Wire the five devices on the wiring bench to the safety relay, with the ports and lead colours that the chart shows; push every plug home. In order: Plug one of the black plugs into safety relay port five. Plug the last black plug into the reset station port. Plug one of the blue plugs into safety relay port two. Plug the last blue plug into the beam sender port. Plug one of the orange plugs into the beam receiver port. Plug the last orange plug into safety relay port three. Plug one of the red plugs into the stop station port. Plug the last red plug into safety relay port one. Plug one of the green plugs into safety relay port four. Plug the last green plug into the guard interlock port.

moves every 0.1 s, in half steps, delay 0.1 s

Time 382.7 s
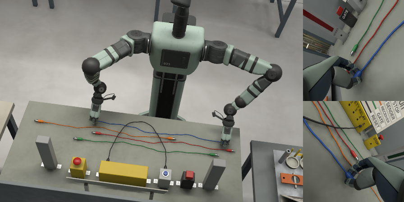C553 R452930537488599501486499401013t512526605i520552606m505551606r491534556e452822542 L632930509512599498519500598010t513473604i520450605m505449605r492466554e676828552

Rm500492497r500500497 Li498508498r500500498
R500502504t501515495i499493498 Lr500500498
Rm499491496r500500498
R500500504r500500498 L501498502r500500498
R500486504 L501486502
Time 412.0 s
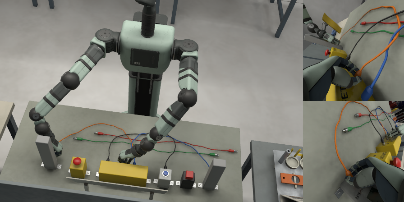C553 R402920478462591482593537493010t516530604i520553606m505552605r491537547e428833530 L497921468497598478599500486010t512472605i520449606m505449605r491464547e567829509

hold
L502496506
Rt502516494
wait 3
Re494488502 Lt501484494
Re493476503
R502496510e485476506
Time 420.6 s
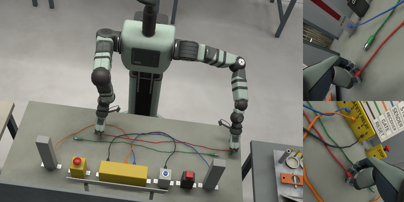C553 R461930516488599501491500400010t513528604i520551605m506551605r492534553e465816521 L642930497512599499510500600010t513473604i521450605m505450605r492466552e641851585

R500500504r500500498 L497498503r500500498
R500496504r500500498 L497494503
R497482503 L499478503t502485495r500499498
R498462501t501515495r500500498 L496456502
R497438499500496500500 L486430502500504500500e505484511
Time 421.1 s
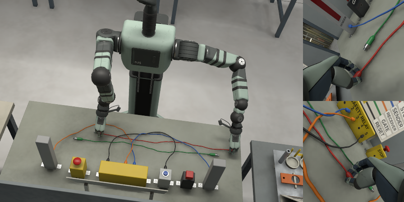C553 R461927516488599501491500400010t513528605i520551606m505550605r492534550e465811522 L642928497512599499510500600010t512473604i521450605m505449605r492466549e641849586

R492424497500490500500t501511497i500495498m500495498r500501498 L472412501500510500500r500499498e504486514
R488426492500480500500 L446414497500520500500e504484500
R484438487500472500500r500501499 L422428492500530500500
R483464481500466500500t501513496i499494498m500494498r500501499 L406456489499534498500
R481484478500462500500t501515495i498493498m500493497 L399482487499536498500
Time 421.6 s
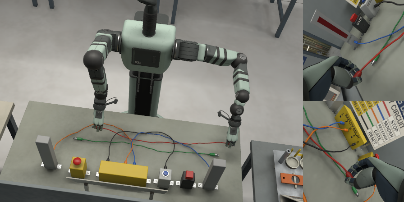C553 R459911514488599500504500400011t513528605i520551605m505551605r492535548e454794530 L631909496511599497524500597010t512473604i521450605m505449605r492464547e642846587

R481494476498462501500r500501499 L396494486500538500500
R481498478498462501500 L399496487500540500500
R482500479498460501500 L399498489498540501500
R482498479498460501500 L399498489498538501500
R480498480500462500500 L398498490500538500500
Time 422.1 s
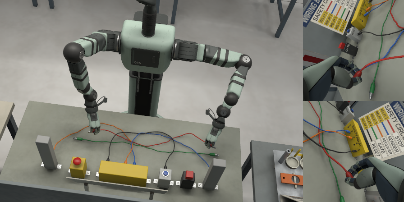C553 R454909507488599494541500409011t513528605i520551606m506551605r492536547e431793538 L601907491510599492559500581010t512473604i521450605m505449605r492464547e643830568

R480500480500462500500 L399498489500538500500
R480500480500462500500 L398498490498538501500
R480500480500462500500 L398496490498538501500
R483498481498462501500 L398496490500538500500
R483500481498464501500 L399498489500538500500t503485495i497508497r500499500
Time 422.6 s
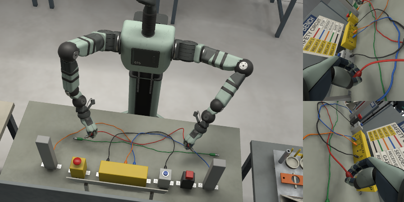C553 R450909501491599491568500427011t513528605i520551606m506551605r492536547e428795539 L576907488507599489581500558010t512473604i521450605m505449605r492464547e634817547

R482500479500464500500 L399498489498538501500e437490425
R482498479500462500500 L399498489498538501500
R482498479498462501500 L401496488498538501500
R483500481498464501500 L401498488499538498500
R483504481501464502500 L401502488499538498500
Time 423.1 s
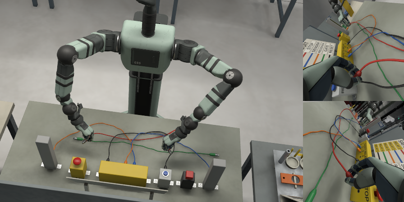C553 R445909494495599487591499458010t513528605i520551606m506550605r492536547e427800537 L546907483502599487597501522010t513473604i519450605m505450605r492463547e611812523

R482510479501464502500 L403512488498538501500
R485526480500466500500 L409530487498534501500
R488540483500470500500 L422546490500530500500
R493542490498482501500 L452550495500520500500e443550475
R499534498498492501500t499510497i500495499m499494498 L482544499498508501500
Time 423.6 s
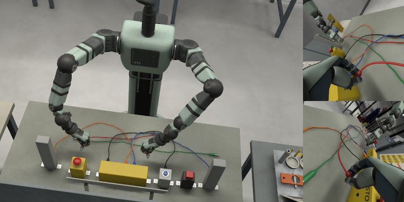C553 R441916489498599486599500487010t513528605i520551606m506550605r492536547e426813533 L522915480499599487600500491010t513473604i519450605m505450605r492463547e590820512

R503518503 L499524503
Ri499495498
R502498504 L503498503
hold
hold
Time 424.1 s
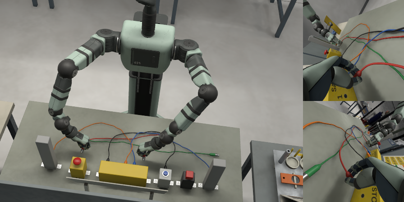C553 R441920489498599486599500489011t513528605i520552605m505550606r492536547e426816532 L521920480498599486599500489010t513473604i519450605m505450605r492463547e589823511

hold
R503498503 L503498501
L505498502
hold
hold
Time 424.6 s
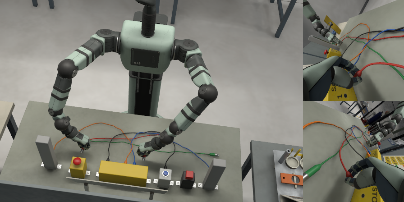C553 R441920489498599486599500489011t513528605i520552605m505550605r492536547e426816532 L521920480498599486599500489010t513473604i519450605m505450605r492463547e589823511

hold
R502500488500494500500 L499504487
R502502475500488500500 L497508473500502500500
R501504467500488500500 L496508467
R500504465500490500500 L496506467
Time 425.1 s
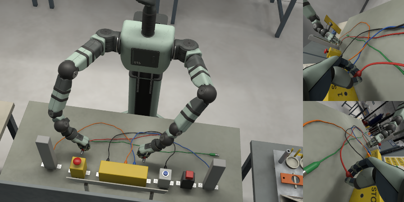C553 R441920485499599486600500494011t513528605i520552605m505550605r492536547e427821531 L521921476498599486599500488010t513473604i519450605m505450605r492463547e586825510

R500500470 L496502471
R499498478 L498500479
R498498486 L501498487
R500498491 L500498491
R501496493 L500498491
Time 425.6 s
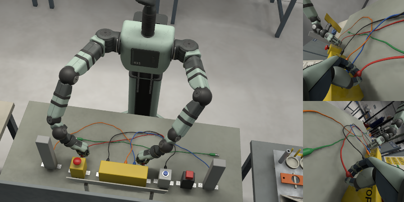C553 R440921478500599486600500497011t513528605i520552605m505550605r492536547e427827531 L520922469498599486599500488010t513473604i519450605m505450605r492463547e583827510

R501498493 L500498491t501485495i500508498
R500498491 L500498491
R500498491 L500498491
Rt498511497m500493497 L499498494
Rt498512496i500494498m499493496
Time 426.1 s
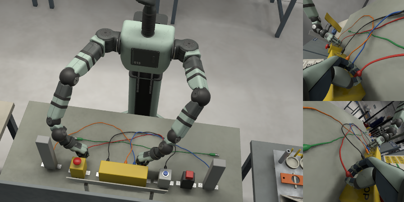C553 R440921476500599486600500497011t514528605i520552605m505550605r492536547e427829531 L520922467498599487599500488010t513473605i521450606m505450605r492463547e581828509

Rt498513496i499493498m499492496
Rt498514495
hold
Rt499514495
Rt499515495i499492498m500491496 Lt500483494i497509496
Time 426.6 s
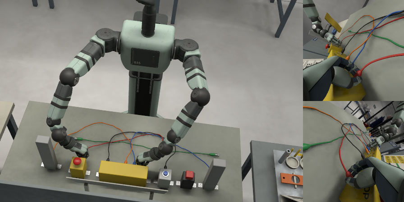C553 R440921476500599486600500497010t513528605i520552605m505550605r492536547e427830531 L520922467498599487599500488010t514473605i521450606m505450605r492463547e581828509

R501496497494498501500t501525489i498487495m500487493 L503498497494500501500t501474489i497514494m499512495r500501500
R501496497490498502500t502530485i498484494m499484491 L503496497489500500500t502469485i497517493m499514493
R500496496487500501500 L501496493487500501500i497517493m499515493
R498496494489500500500t501531485 L502496490488500503500t503469484
R496496491494500501500 L503496488r500499500
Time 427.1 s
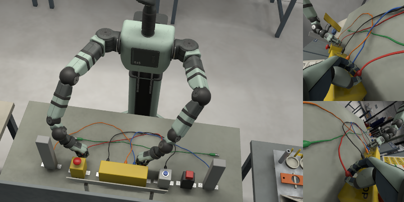C553 R440921475499598480600500498009t515528605i522550605m509549604r492536547e427828531 L520922466497598480599500488009t514472604i521450606m504450606r492464547e583828510

R496494486496500502500 L505496482496498500500
R496494482 L505496476
R497496477 L506498473t501470485i495519492m501516492
R498498475 L507498471
R496496471 L508500468
